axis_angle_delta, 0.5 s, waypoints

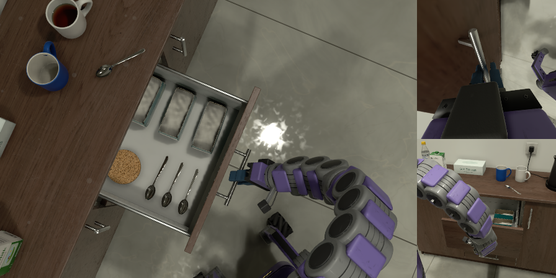R 469 -132 79, 42 55 -72, -66 -36 -66, 19. Base. Camera 490 -47 1592, 7 -6 -100, -61 -79 0

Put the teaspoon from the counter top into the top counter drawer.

position: -0.5 -0.5 0.6; rotation: 0.56 0.57 -0.60 0.6; gripper: 3.0
